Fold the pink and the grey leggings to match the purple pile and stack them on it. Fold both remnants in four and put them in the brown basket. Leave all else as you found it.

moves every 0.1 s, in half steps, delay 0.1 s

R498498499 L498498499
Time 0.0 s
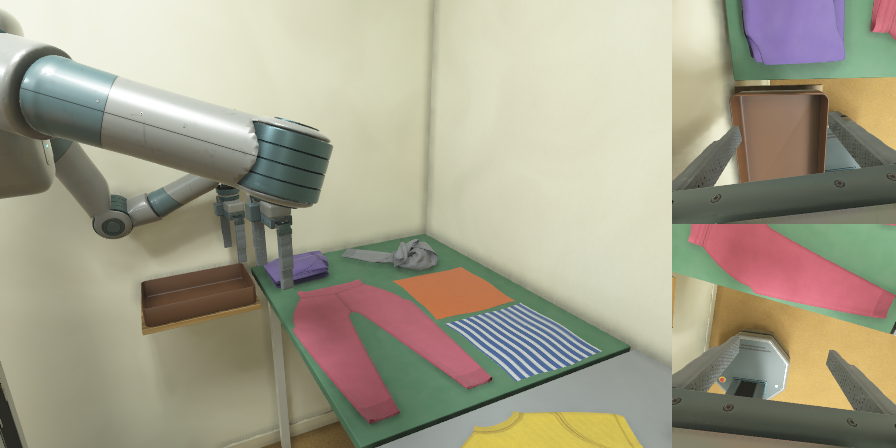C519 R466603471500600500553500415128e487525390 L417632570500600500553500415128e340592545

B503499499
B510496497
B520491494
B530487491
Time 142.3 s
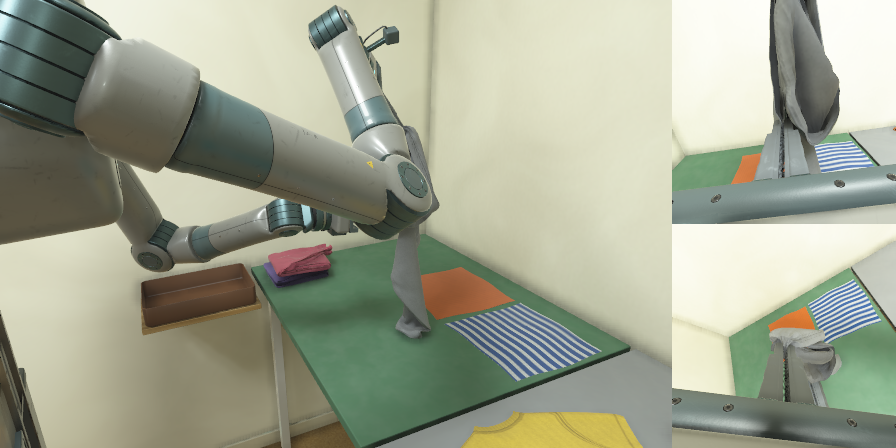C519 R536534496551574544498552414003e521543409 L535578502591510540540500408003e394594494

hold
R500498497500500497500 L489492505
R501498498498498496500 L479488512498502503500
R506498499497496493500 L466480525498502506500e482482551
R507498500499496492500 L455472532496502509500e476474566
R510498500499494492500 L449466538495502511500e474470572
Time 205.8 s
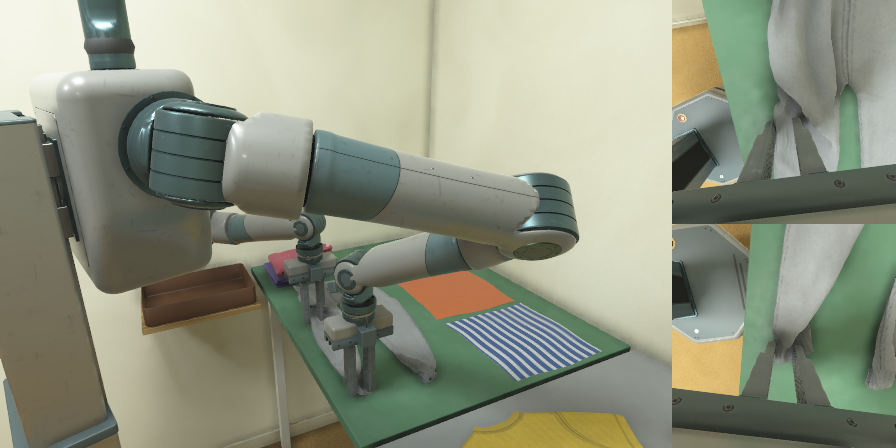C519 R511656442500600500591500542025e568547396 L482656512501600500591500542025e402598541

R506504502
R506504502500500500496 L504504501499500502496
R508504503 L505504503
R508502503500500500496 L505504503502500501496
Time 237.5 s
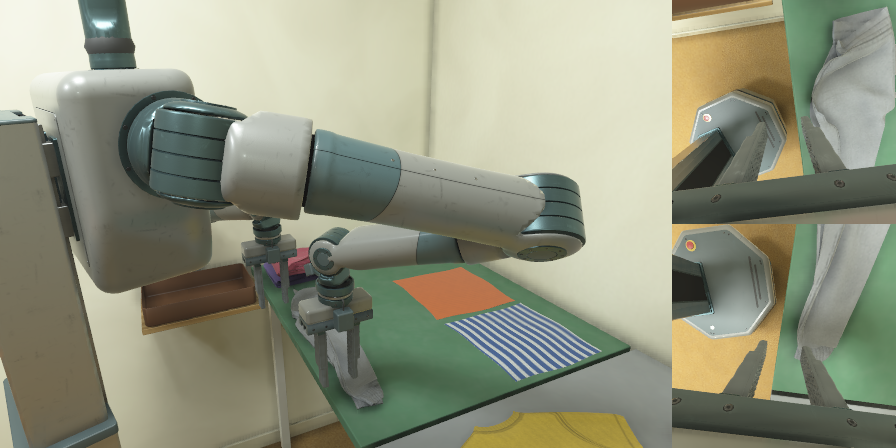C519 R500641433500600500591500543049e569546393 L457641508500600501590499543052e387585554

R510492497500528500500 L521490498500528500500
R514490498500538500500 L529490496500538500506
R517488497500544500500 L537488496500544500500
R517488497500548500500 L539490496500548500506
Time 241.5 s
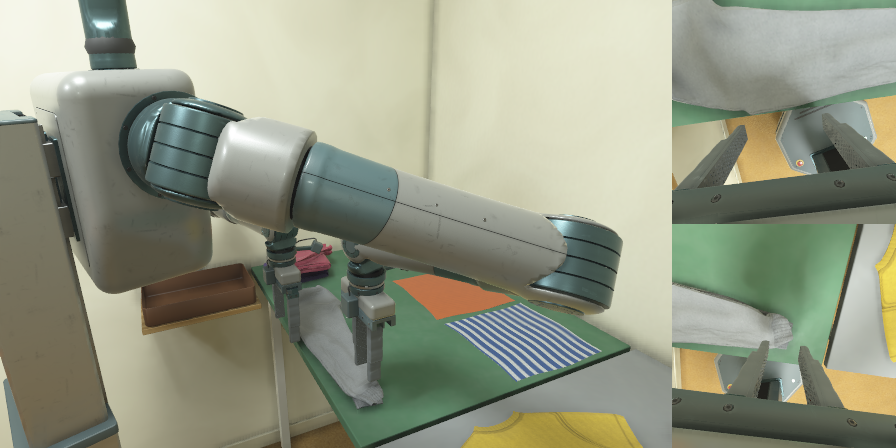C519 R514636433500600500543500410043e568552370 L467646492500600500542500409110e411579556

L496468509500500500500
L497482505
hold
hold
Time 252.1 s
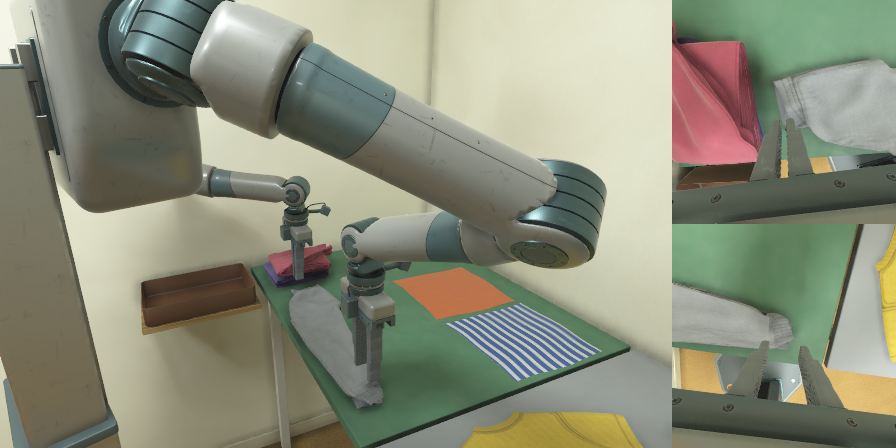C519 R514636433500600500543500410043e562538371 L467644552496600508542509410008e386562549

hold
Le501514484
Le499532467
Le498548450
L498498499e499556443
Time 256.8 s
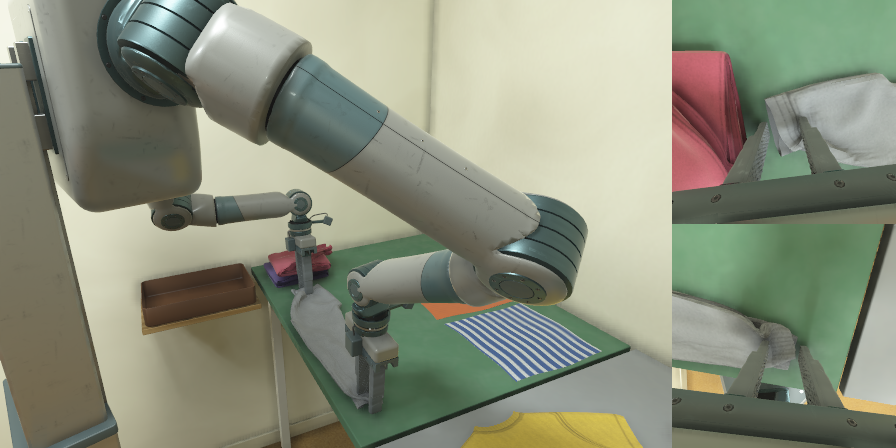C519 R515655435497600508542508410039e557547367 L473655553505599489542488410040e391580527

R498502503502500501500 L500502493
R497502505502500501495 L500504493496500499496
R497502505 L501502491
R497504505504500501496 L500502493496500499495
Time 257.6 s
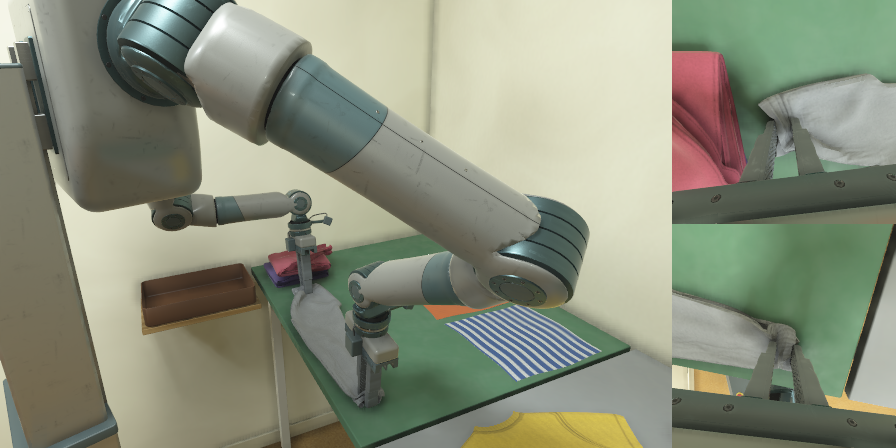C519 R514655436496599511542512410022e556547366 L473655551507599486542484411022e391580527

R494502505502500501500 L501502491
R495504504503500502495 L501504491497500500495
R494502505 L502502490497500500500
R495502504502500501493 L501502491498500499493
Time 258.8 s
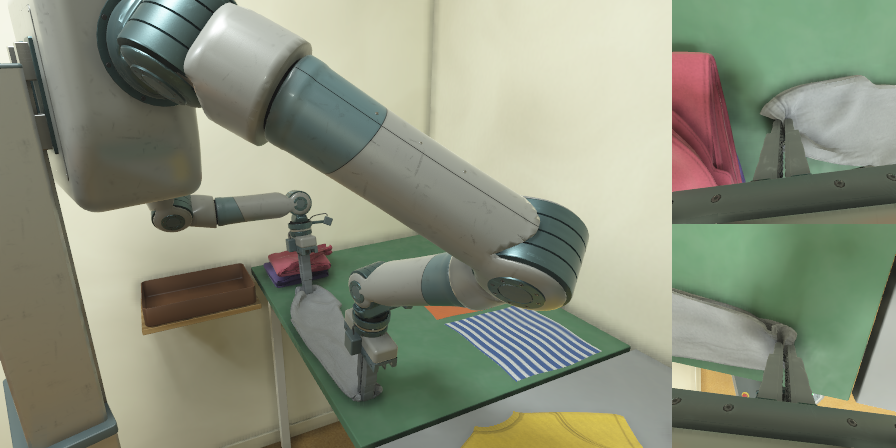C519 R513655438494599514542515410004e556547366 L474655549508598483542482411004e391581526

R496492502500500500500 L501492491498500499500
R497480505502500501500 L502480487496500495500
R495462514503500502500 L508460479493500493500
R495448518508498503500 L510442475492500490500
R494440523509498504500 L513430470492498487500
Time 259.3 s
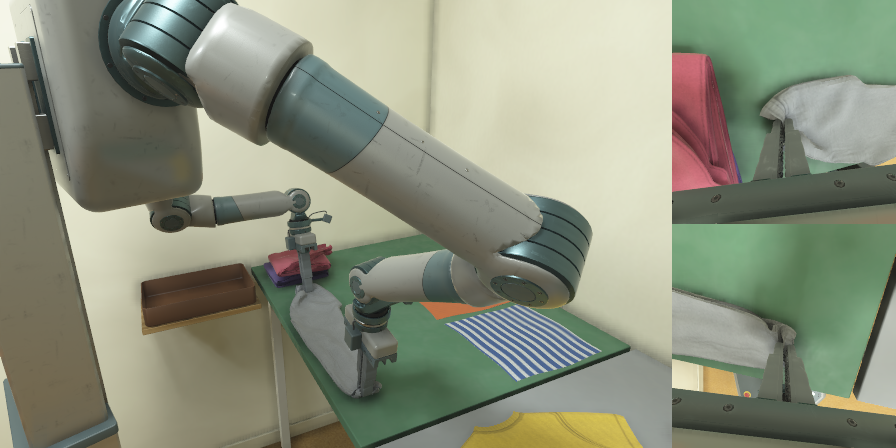C519 R513651440493599515542517411004e557546365 L476651547511598481541478412004e389581526

R496440527509496504500 L515426469490496486500
R497442529509494504500e518468505 L513426468489494485500
R500446532509492504500 L516426470490490483500
R501448533510490502500 L516426470490490483500
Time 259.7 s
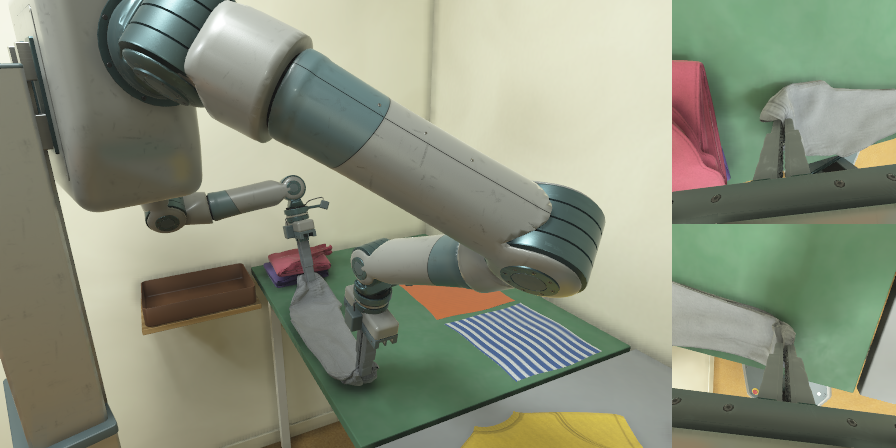C519 R512642444490597520544523413004e559541365 L478639542519595477542471414004e386581526

R505450535510490502500 L516426470490490483500
R506454533510490502500 L515430472489490485500
R509460533509492504500 L514436473489490485500
R508470527508492503500 L512446479489492488500
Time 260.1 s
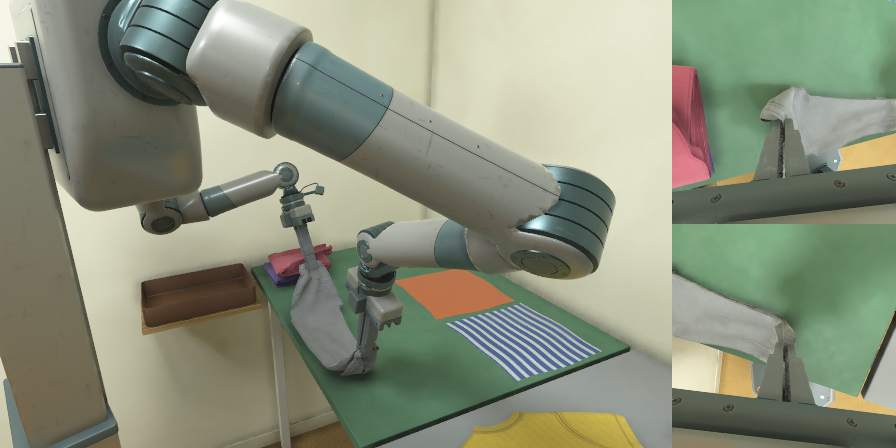C519 R513635450488596525548528417004e562538365 L481628538529592474544463418004e384582524

R507478522506494502500 L510458482492494490500
R502486514 L505474489
hold
hold
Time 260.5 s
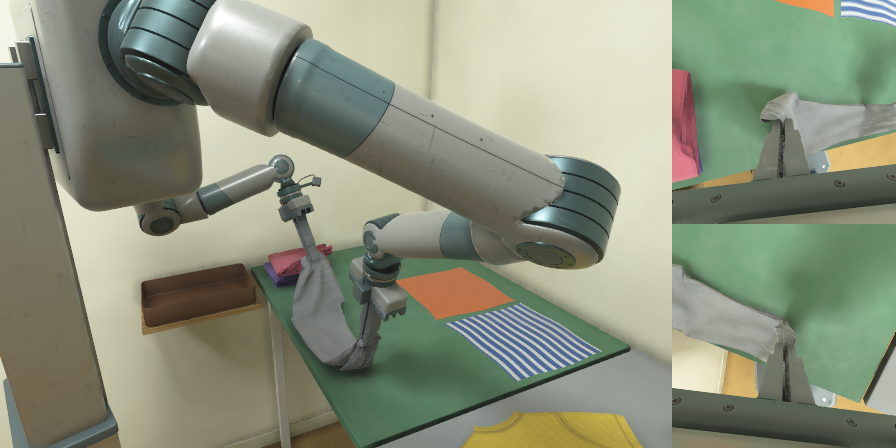C519 R514632453486595527549530418004e562536366 L482623536533590472544459420004e383582524

hold
R500498500
hold
R500496500 L500494497498498499500
R498484499502498501500 L503480495498496496500
R501468498503496500500 L506460492496494495500
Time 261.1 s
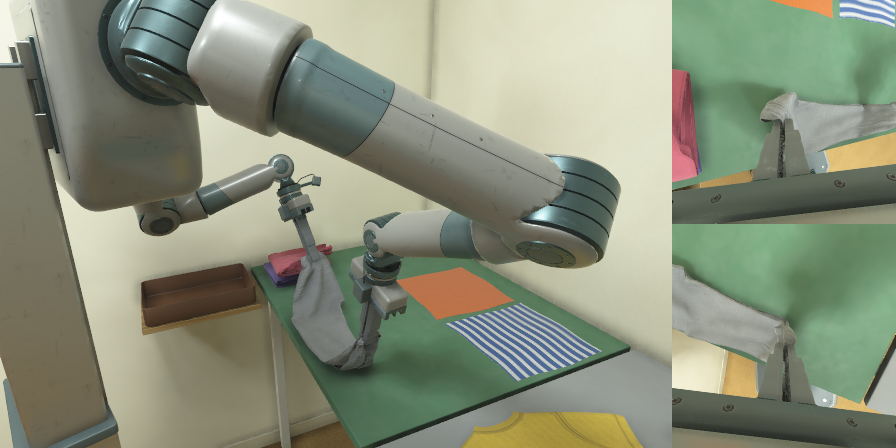C519 R515632453486595527549530419004e563536366 L482623535533590472545459421004e383582524

R504444501504494501500 L511436488494490491500
R510428502504492501500e520450492 L513416485492488490500
R515420506506490502500 L514408483492486487500
R520420509506488502500 L515408481490484486500e515504493
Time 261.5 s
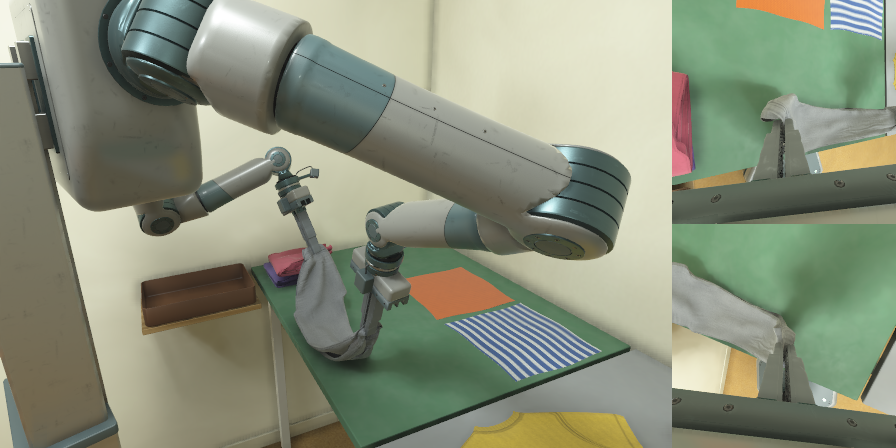C519 R516623453485595529552532421004e565529364 L484613534539588471547455424004e383582524

R529426518503480502500 L514416483489480488500
R535432527502472501500 L513424485488474489500
R546436542502466501500 L512432486488470489500
R553440557503462500500 L511438488485468490500
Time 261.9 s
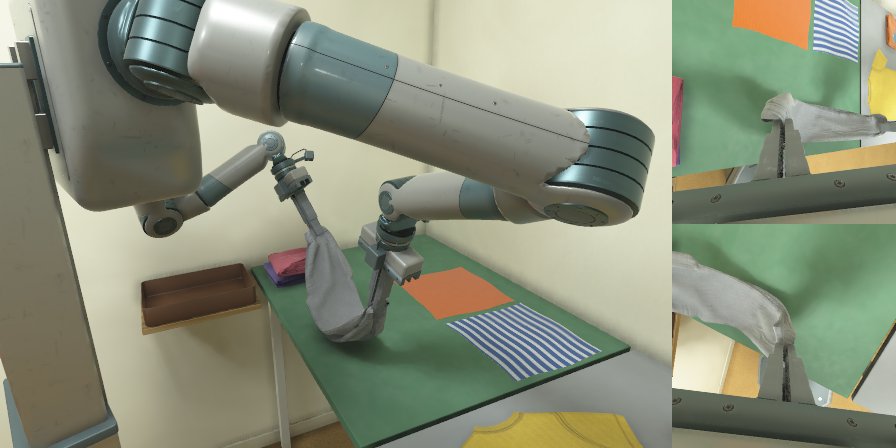C519 R521612456481594528560534427004e568520366 L487601531547583472552448432004e385583522

R561446570501462498500 L508444489485468490500
R564450576501462498500 L508448489485468490500
R564458579501462498500 L506454492487468491500
R561464580501462498500e507470581 L505458493487468491500
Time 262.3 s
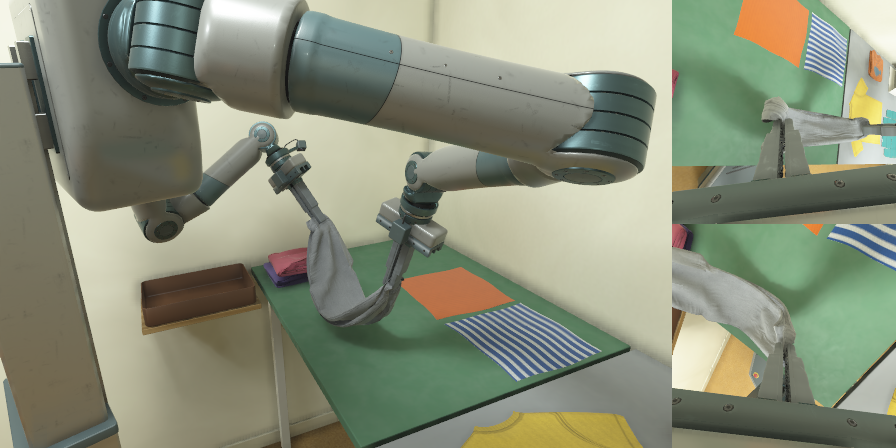C519 R530604467476594524573534441004e571513375 L488592530556579475559440446004e385586517

R560470579502464497500e503476583 L505462493487468494500
R558472577501464496500 L503464495487468494500
R555476578501466496500 L503468495488470496500
R554478580501466496500 L502470497488470496500
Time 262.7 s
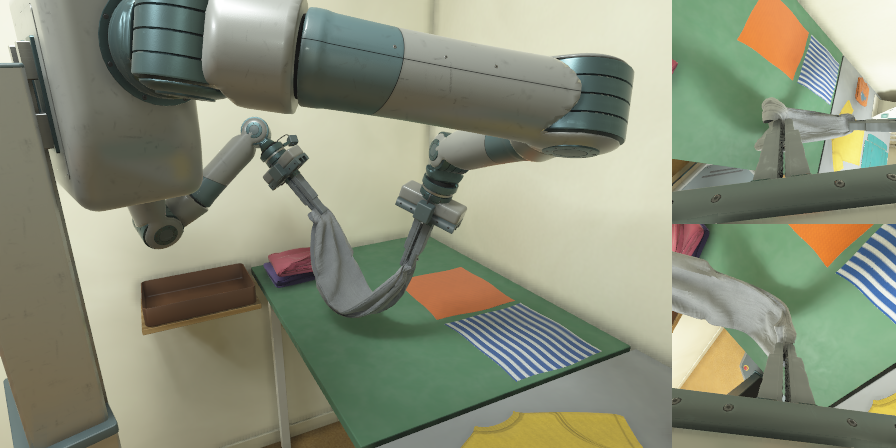C519 R540600479472594520584534456004e571510388 L489586529563575480565435461004e387588513

R553480581501466496500 L502472497488470496500
R555482582501466496500 L502474497488470496500e510508485
R554484584501468496500 L502474497488470496500e498502496
R551486584501468496500 L501478498488472496500
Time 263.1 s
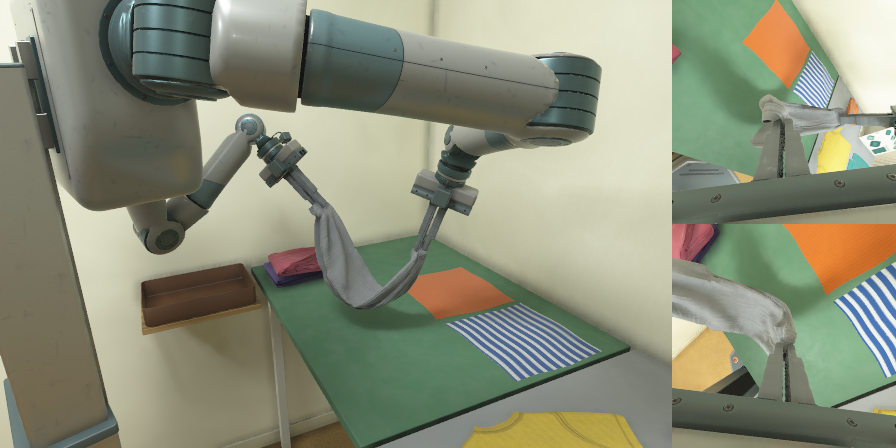C519 R549597492471595514591532472004e569510403 L490582529567573486569432476004e388589510

R547488582501470496500 L500480497490474498500
R542492576501472496500 L500486497491476496500
R534494563501476498500 L500490497492480497500
R527496548501482498500 L500494497494484498500
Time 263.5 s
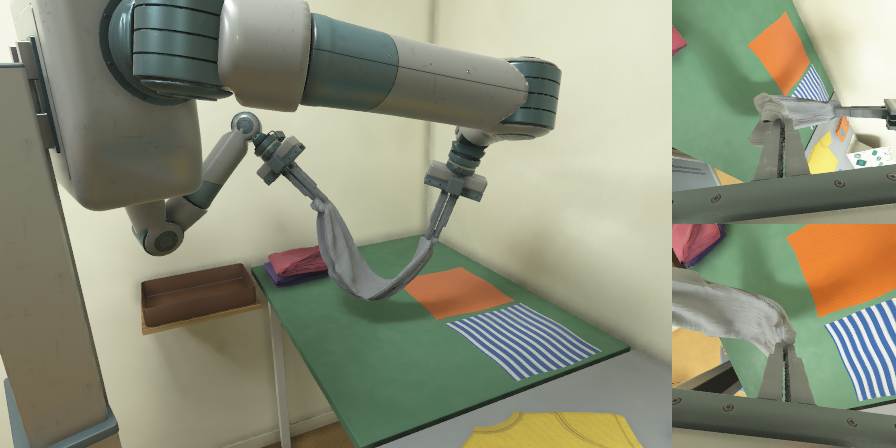C519 R556596505470595509594531487004e563511419 L490580529570571492571430489004e388590507

R517496529501488498500 L500496497496488499500
L498496499
R502498504
hold
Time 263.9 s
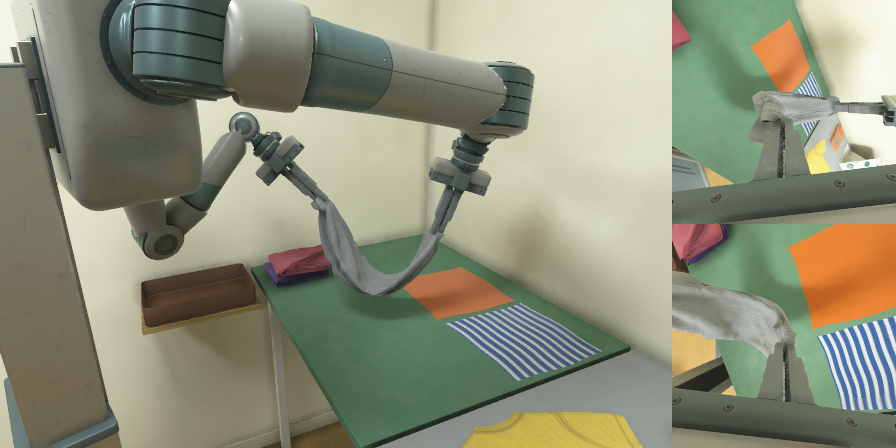C519 R559595511470595508595531493004e560511424 L490579529570571495571429495004e389591505

hold
hold
hold
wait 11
R497492498e497490508 L498492496
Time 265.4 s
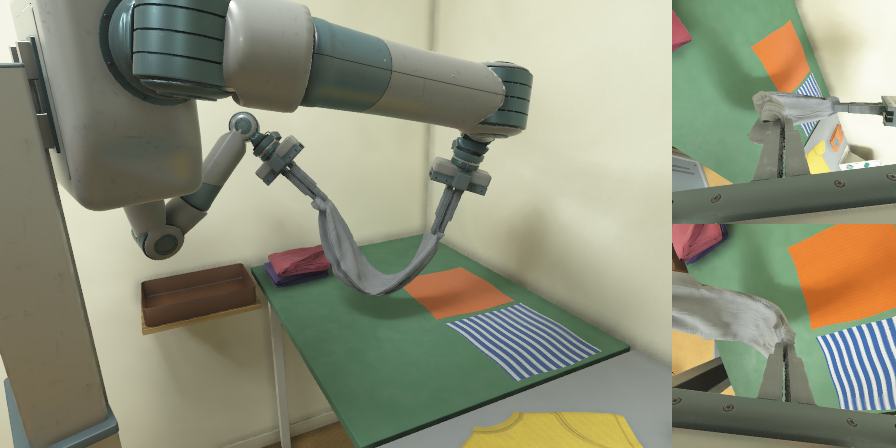C519 R559596511470595508595531493004e560511424 L490579529570571495571429495004e389591505

R497480498e496480509 L498482496e500484503
R498470499e496470509 L497472498e500474503
R498472496e496476509 L498474499e500474503
L498482499e502482501
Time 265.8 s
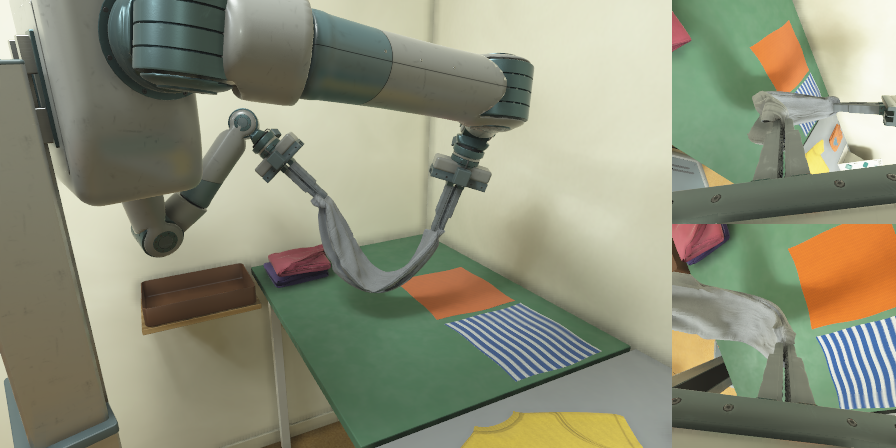C519 R559592511470595508595530493004e560507424 L490576529570571495571429495004e388588506

Le504492501
hold
hold
hold
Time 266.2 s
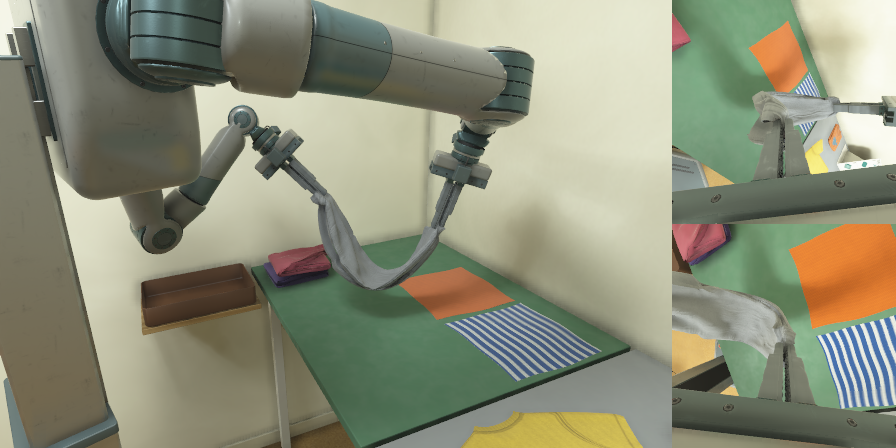C519 R559592511470595508595530493004e560506424 L490575529570571495571429495004e388587506

R498496499
hold
B501501503
B503502513
B506504528
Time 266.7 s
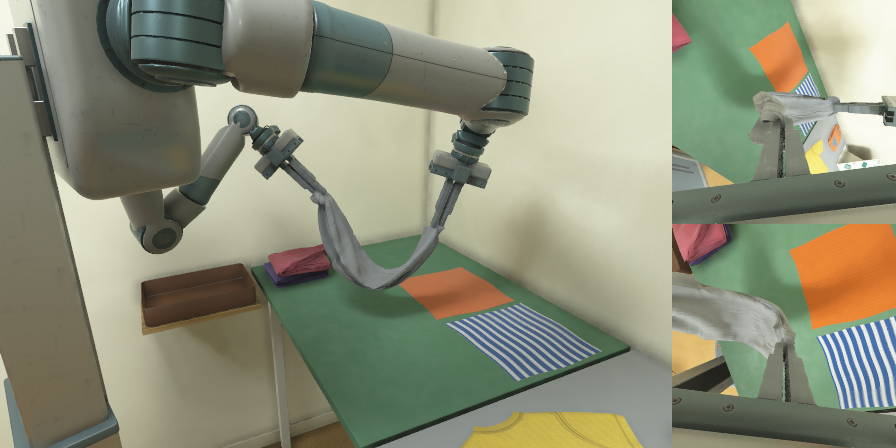C519 R558591513470595508595531495004e560506427 L489575530570571496571430496004e387587506

L496500502498500499500 B509507543
B512510555
R495498504498498499500 L495500504 B515511564
R494498501 B516512571
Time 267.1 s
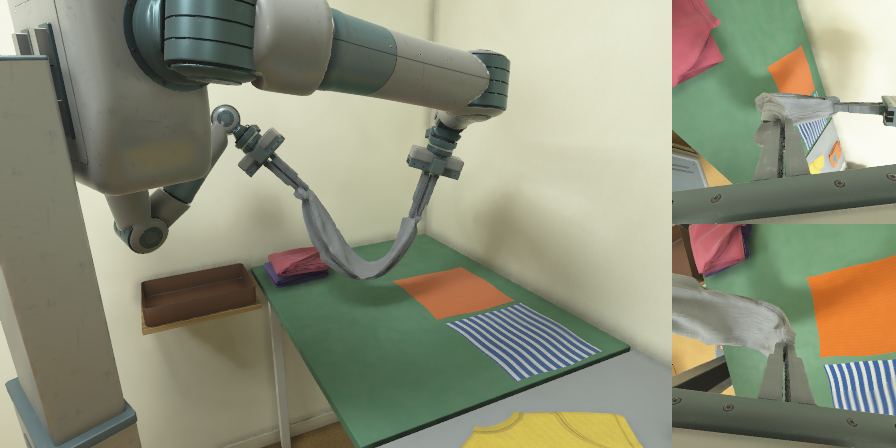C519 R542592539469595503595531509004e557506455 L471575546570571506570429507004e374587507

B516513575
B516514576
B515513573
B514511567
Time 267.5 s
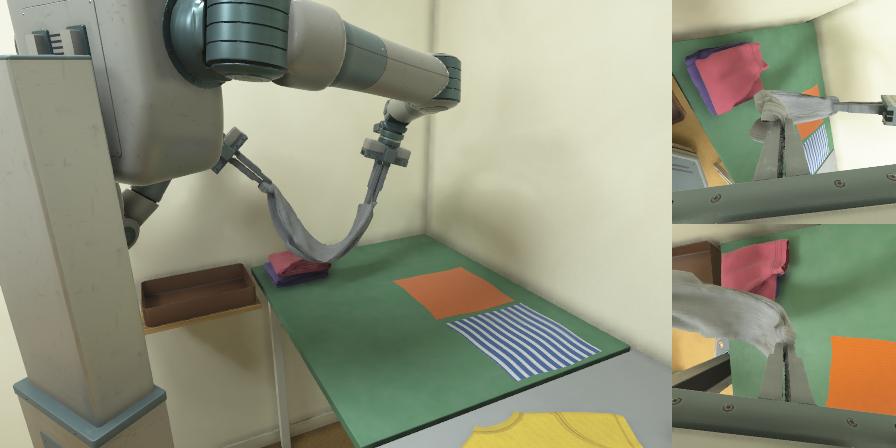C519 R513592573469595495591530530004e546506494 L442575564568571521567429522004e356587504

B512509557
R501496496502500501500 B510507545
B507506532
B504503517
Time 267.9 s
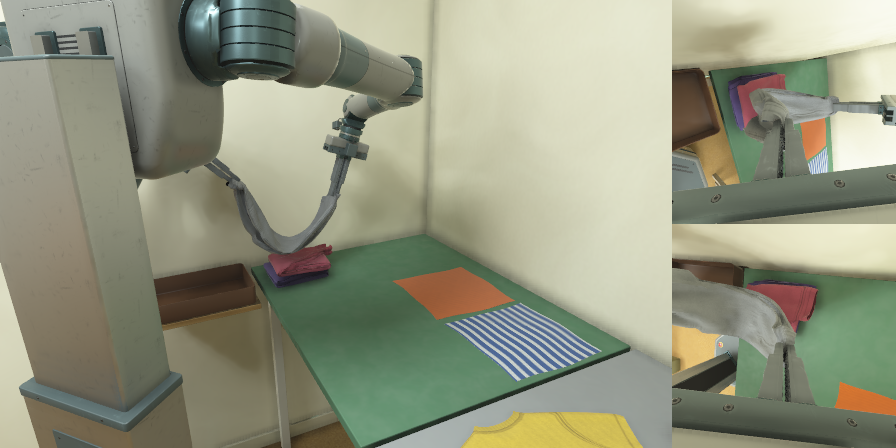C519 R490592591470595491586530542004e534506516 L421575572564570530563429531004e345587501

hold
hold
hold
hold
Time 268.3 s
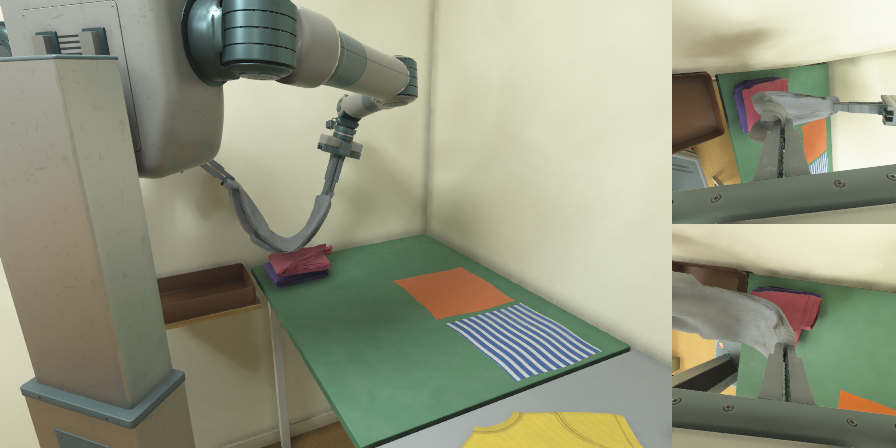C519 R489591591470595492585531542004e534506518 L421575572564571531563429532004e344587500

hold
hold
hold
R501498496
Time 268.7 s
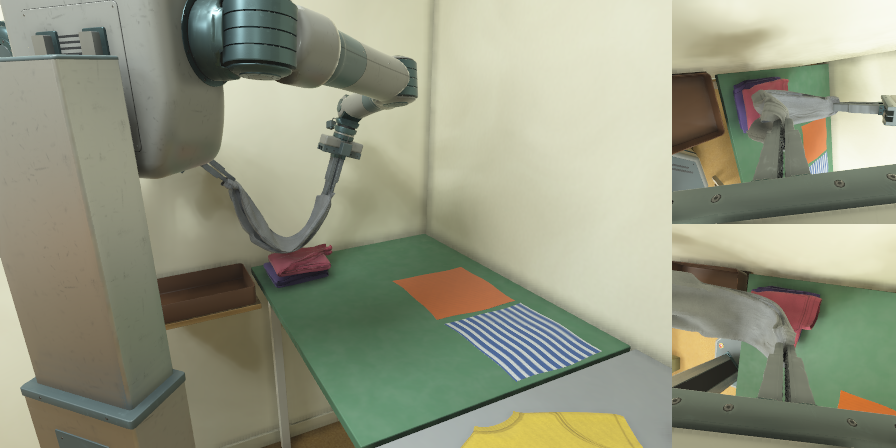C519 R489592592470595491585531542004e533506518 L420575572564571531563429532004e344587501

hold
hold
hold
hold
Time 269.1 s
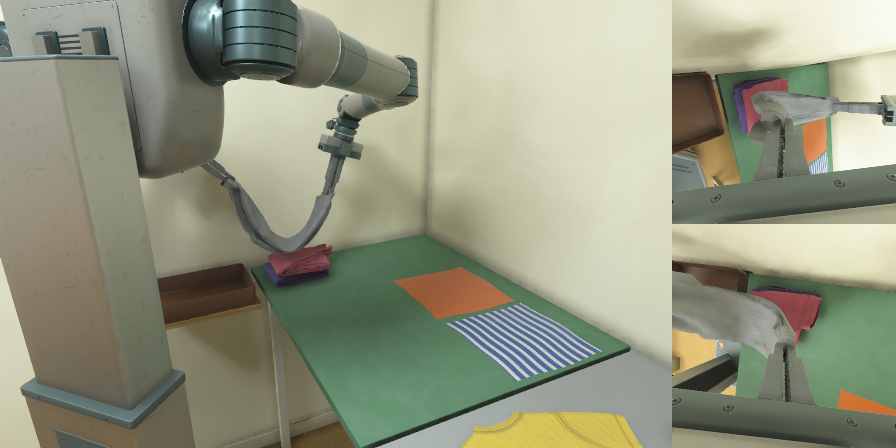C519 R489592591470595491585531542004e534506518 L421575572564571531563429532004e344587501

hold
hold
hold
hold
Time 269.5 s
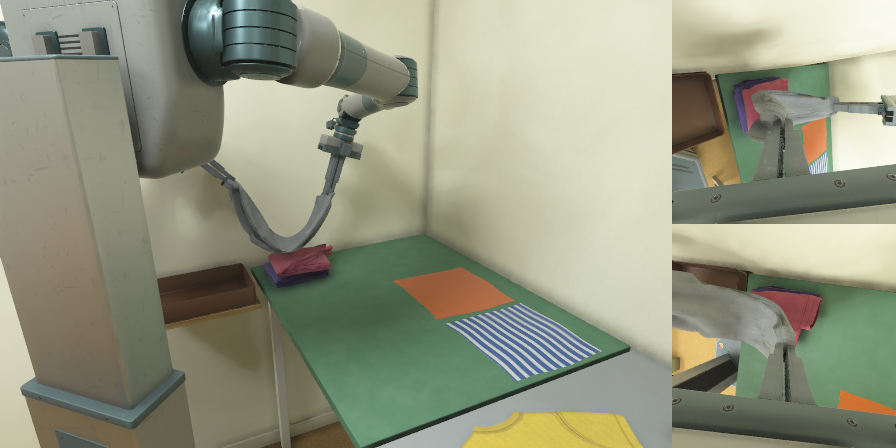C519 R489592591470595491585531542004e534506518 L420575572564571531563429532004e344587501

hold
hold
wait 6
R503504495 L507504497
R510514492 L513512495500500500500
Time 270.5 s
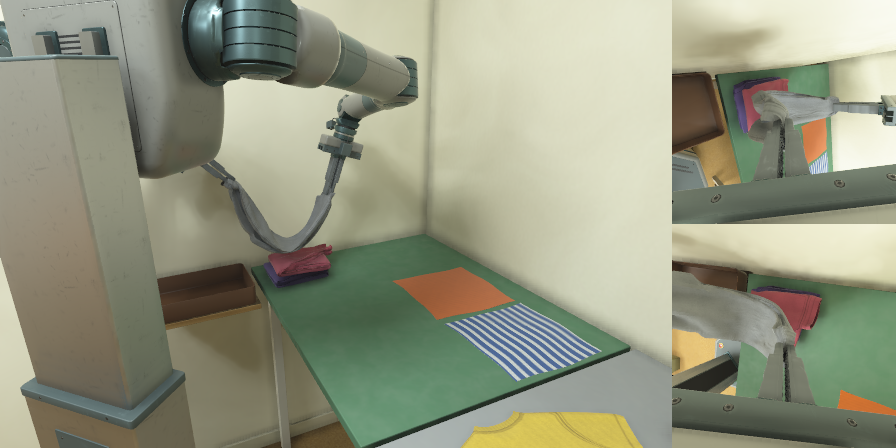C519 R489592591470595491585531542004e534506518 L421575572564571531563429532004e344587501

R517526490 L523526494
R522536489500502500500 L527534492500502500500
R524540490 L527540492
R524542490 L523542492500502500500
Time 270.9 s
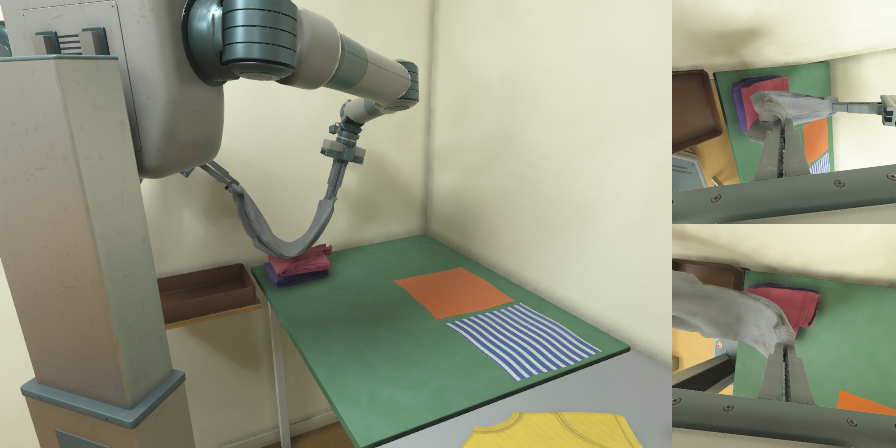C519 R492597590470595491585531542004e534510516 L424580572564571530564429531004e346588498

R522542493 L516544494
R517540497501502498500 L509544494
R516538501 L500544497501500498500
R512536504 L490544498502500497500
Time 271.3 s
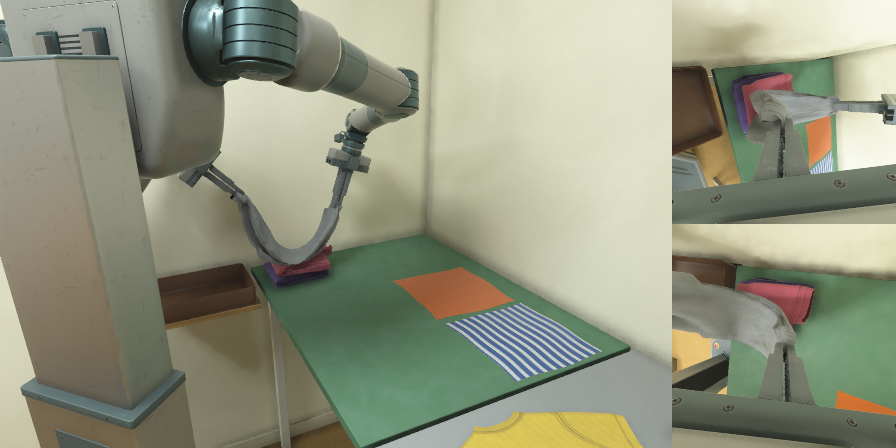C519 R495604590470595492586531541004e533514516 L427587571564571530564429530004e346589493

R511534508 L480544498502500497500
R507532507 L472542498503500495500
R504530508 L469542495
R502528504 L466540493502500494500
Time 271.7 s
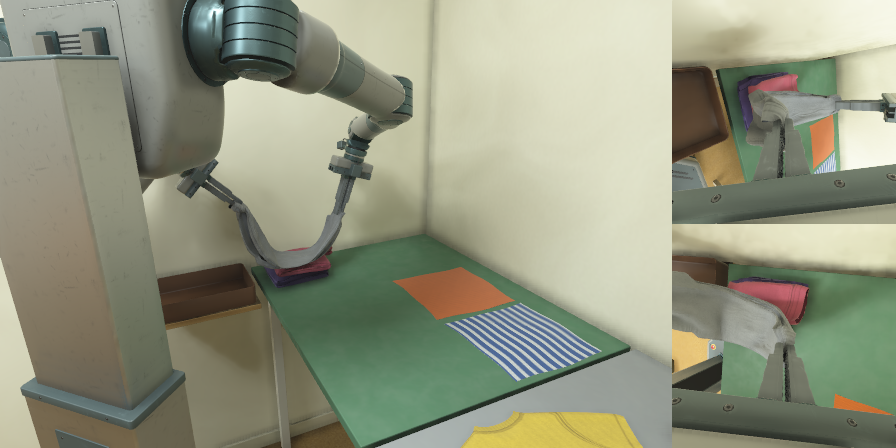C519 R497609591470595492586531541004e530517517 L423594571566569530563428529004e341590486

R499522504 L466538493502500494500
R498520503 L465536490503498492500
R499518502 L467534491
R499516502 L468530490503498495500
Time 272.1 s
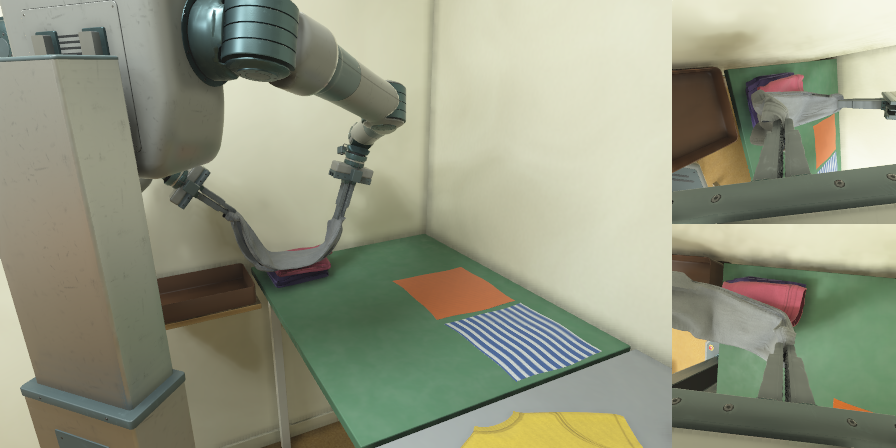C519 R497613593470595492586530541004e527520518 L418601570568566531560425528004e336590479

R497512500 L472522490503500495500
L479516492
R498502499 L486510495
L492504497
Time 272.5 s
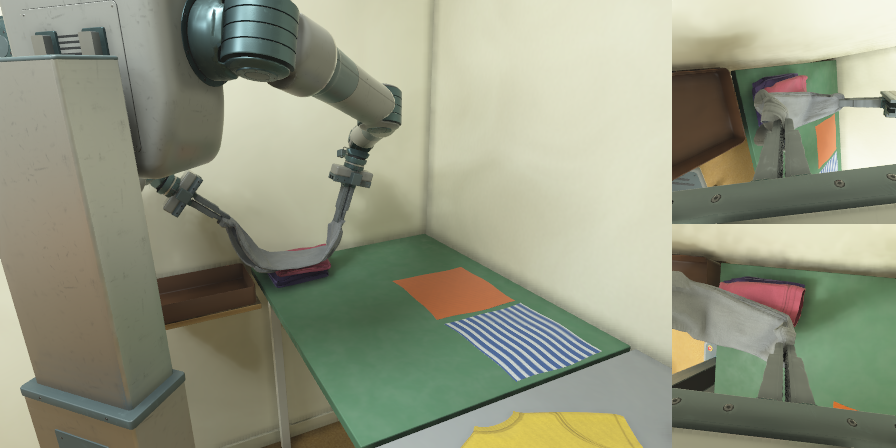C519 R496615593470595492586530541004e525521518 L414604569569565532559424527004e333589475

hold
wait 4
R501496496
hold
hold
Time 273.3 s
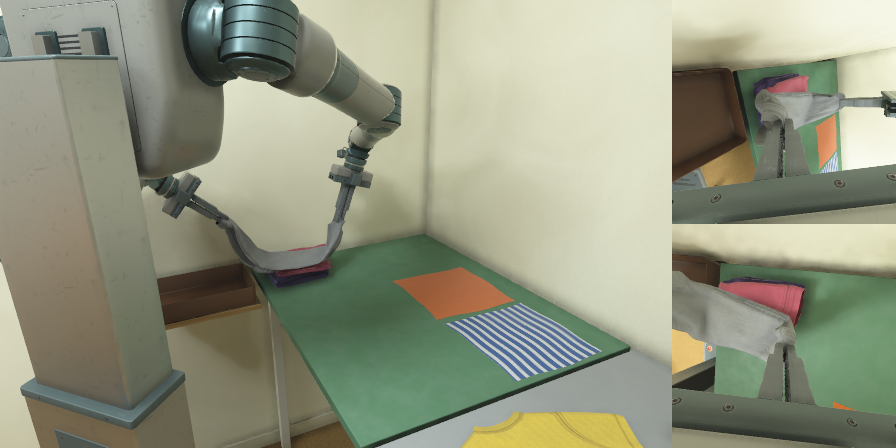C519 R496615593470595492586530541004e525521518 L414604569569564532559424527004e332589475

hold
R491492491504498498500e509492501
R480488486506498495500e522482496 L500500497
R463482479509500491500 L498500496
R451482473509500487500 L496502495500500497500
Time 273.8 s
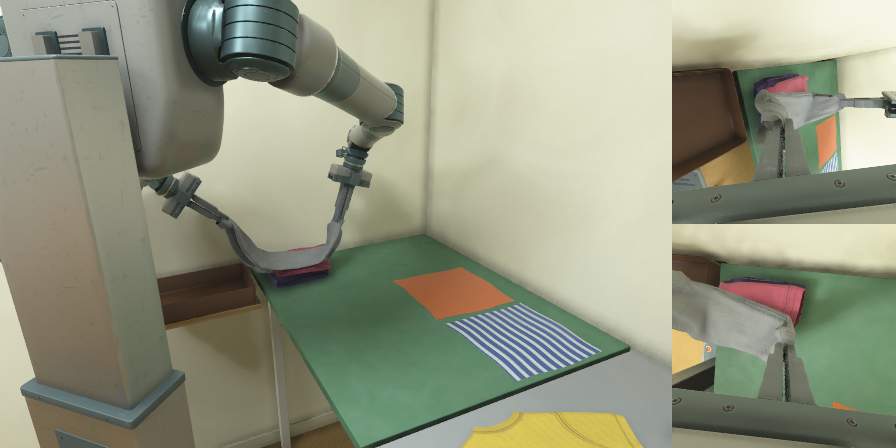C519 R495614592472596494587528541004e529518517 L414604569569564532559424527004e332589474

R444484468511500484500 L496502495
R440486468513500482500 L496502495
R440494468514500483500 L495504497
R439500469514500483500 L495504497
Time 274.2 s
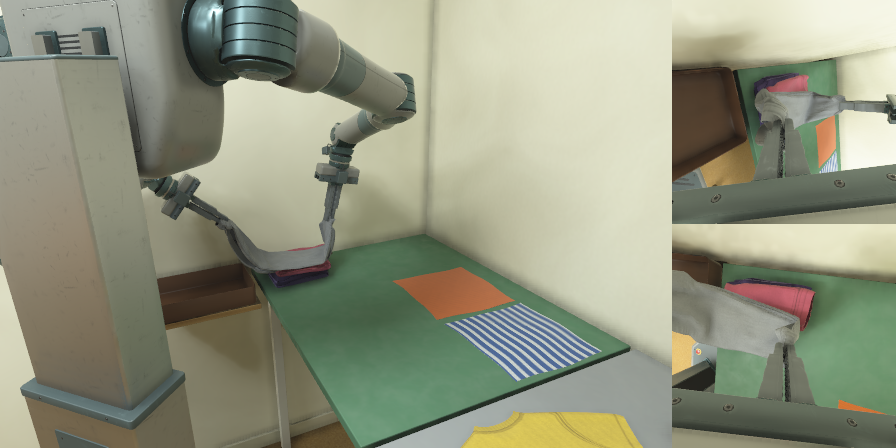C519 R487612588481598500589518542004e533514516 L413605568570564532558423527004e332589473

R439508469511500484500 L495504497
R439516469510500482500 L496504495
R441522469511500481500 L496504495
R445526471512502479500e460498526 L495506497
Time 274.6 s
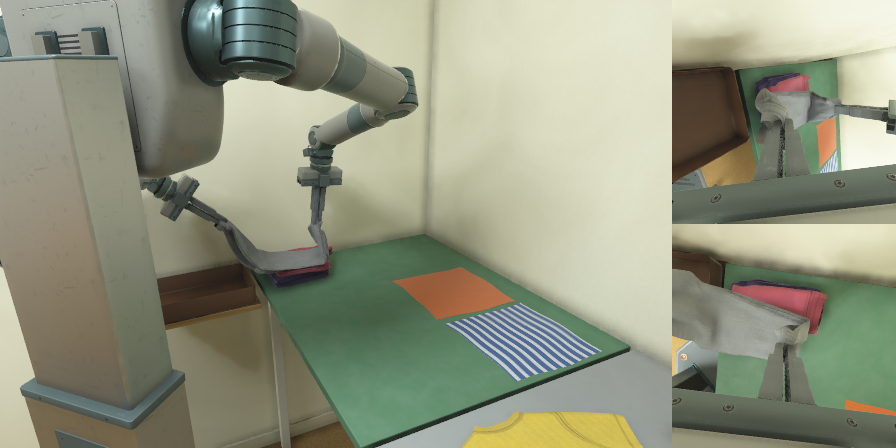C519 R477614584490599506590507543004e531513518 L413606568570564532558423527004e331589473

R451534473512502479500 L495506497
R454540475512500479500 L495506497
R458548476511500481500 L496504495
R462552478510500482500
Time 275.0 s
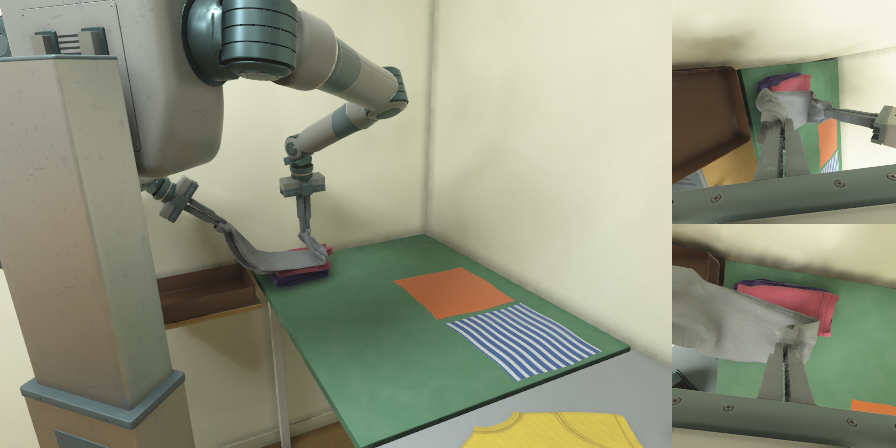C519 R469619580501599513590494542004e524514521 L412607568570564532558423527004e331589472

R469552481509502484500
R473548483506502487500 L500498497
R480540486504500491500
R487530491503500492500
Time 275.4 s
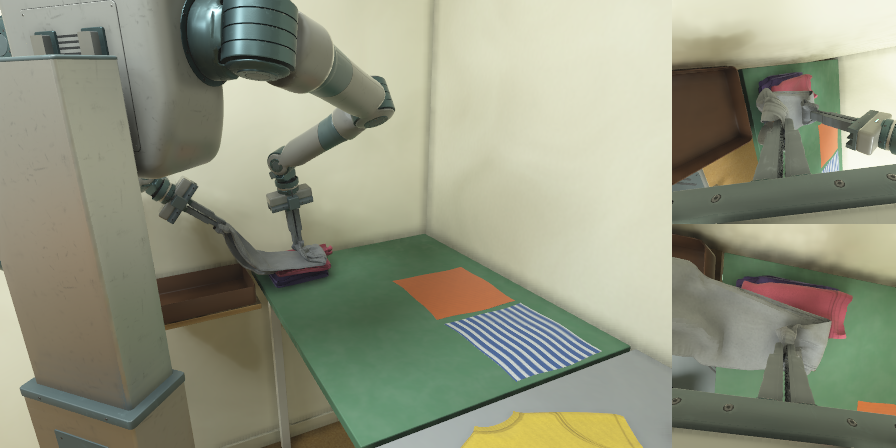C519 R464628577509598517590485541004e517519523 L412607568570564532558423527004e330589472

R493520493
hold
hold
hold
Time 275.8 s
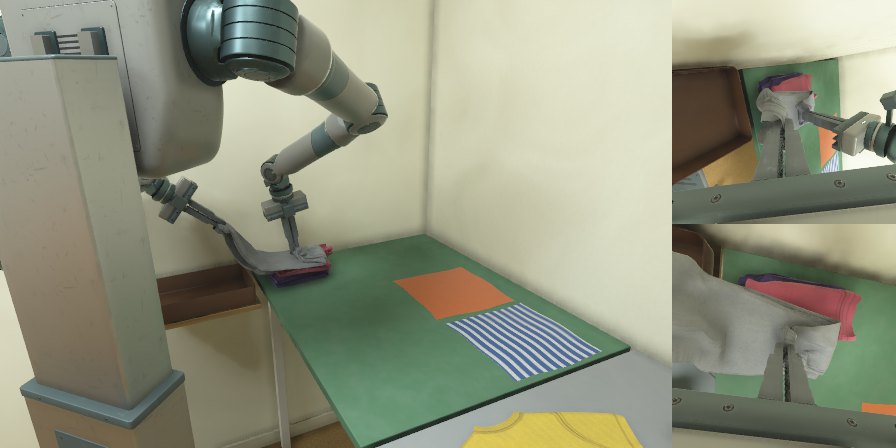C519 R463631576512598517589482541004e515521523 L411607568570564532558423527004e330589472

hold
hold
hold
R501500498 L502498497
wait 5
R496506495491502506510
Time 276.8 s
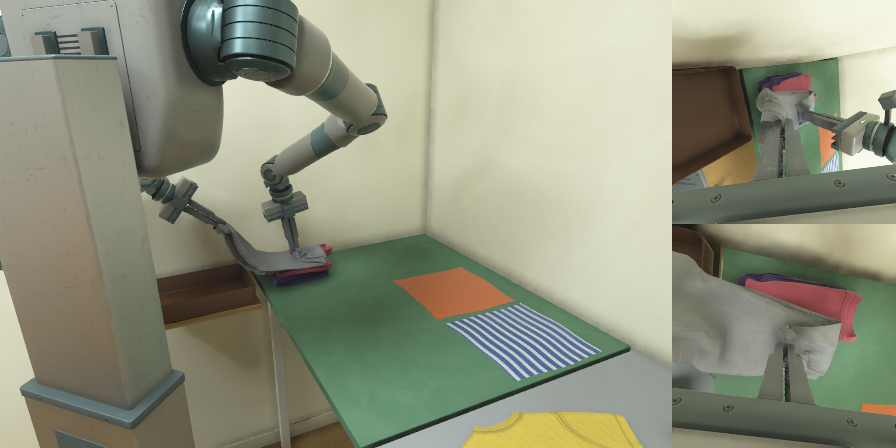C519 R463631576512598517589482541004e515522523 L412608568570564532558423527004e331589472

R490512493482502512528e486508502
R481514489477502516500
R470508487476500517500
R461504482481500513500
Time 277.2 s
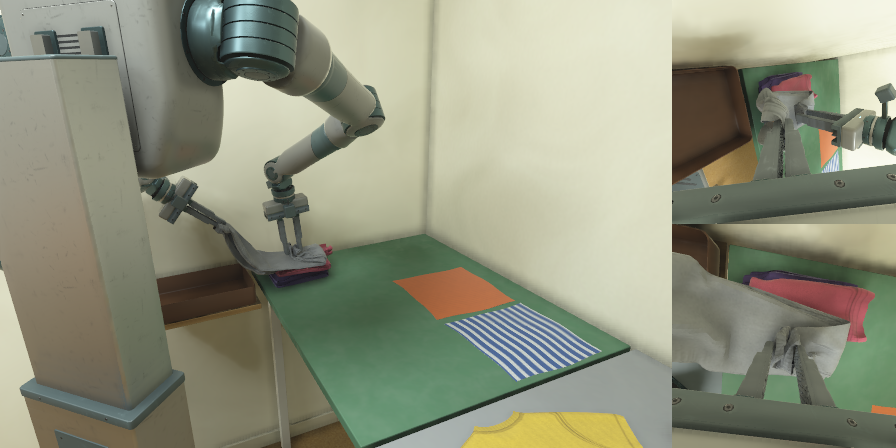C519 R460633575505600507591492542032e513523523 L412608568570564532558423527004e331588472

R458500480
R457498477494500505500
R459498479
R465498480498500503500
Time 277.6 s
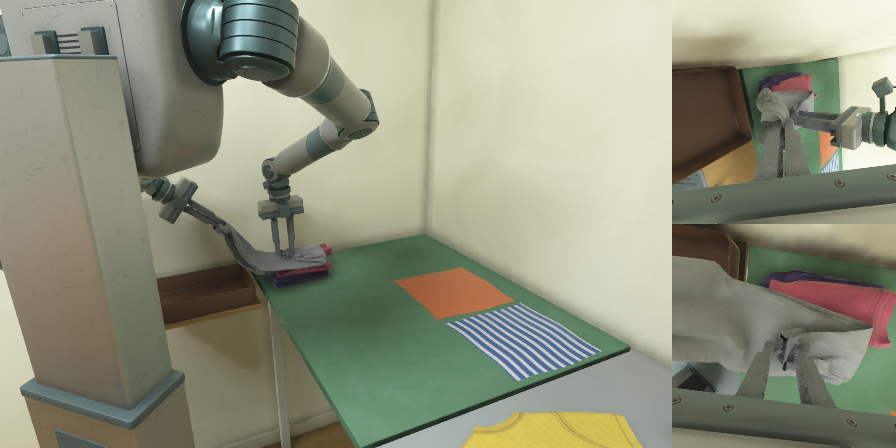C519 R454634572501600501591498542032e510525524 L412608568570564532558423527004e331588472

R473498483
R484494489
R494488491499500502500
R500478493
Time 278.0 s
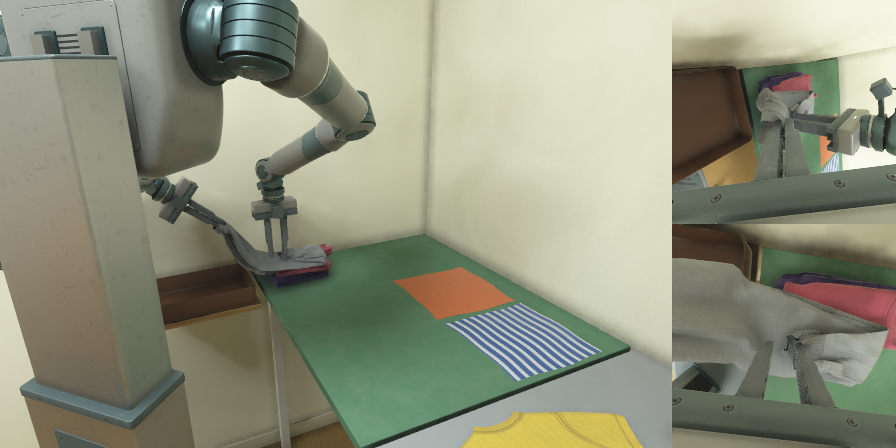C519 R450633571500600500591500542032e509525524 L412608568570564532558423527004e331588472

R506466492
R509456491
R511452491e520466507
R509462494
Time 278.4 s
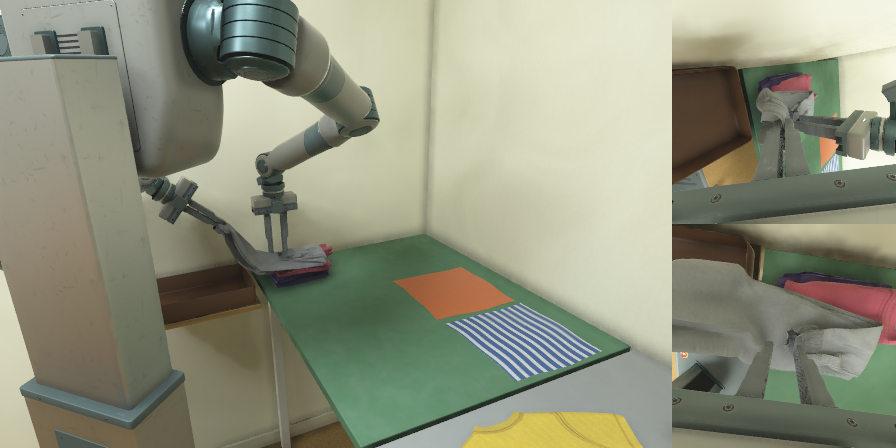C519 R451628570500600500591500542032e512521524 L412608568570564532558423527004e331588472

hold
hold
hold
hold
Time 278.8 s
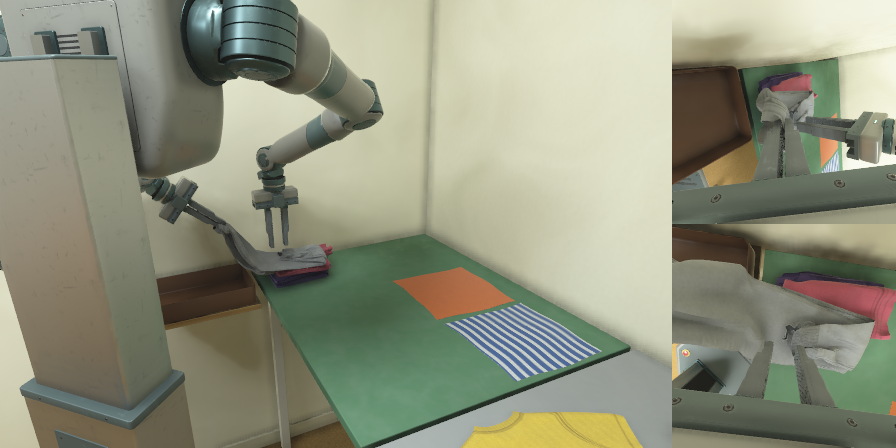C519 R452625569500600500591500542032e513519524 L412608568570564532558423527004e331589472

R514486488
R526470477
R546452462
R563440449
R577440442498500499500
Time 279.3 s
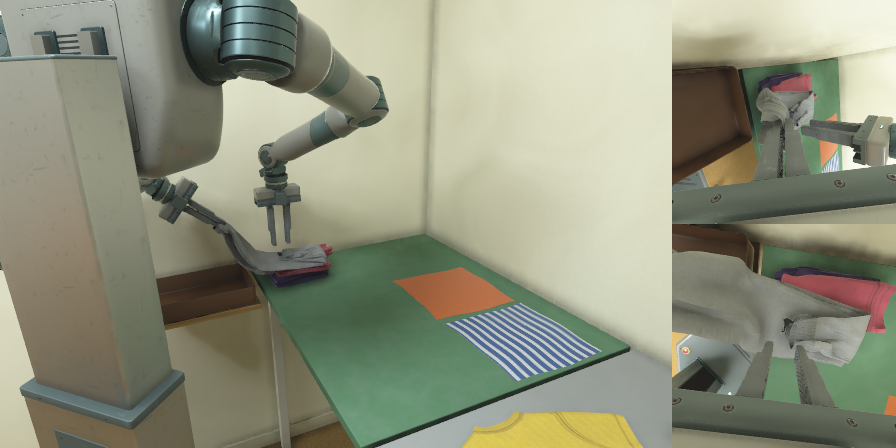C519 R456621566500600500591500542032e521515522 L412608568570564532558423527004e331589472

R584450436e591456461
R586462436e587464456
R589472436e586468450
R594476436e586472443
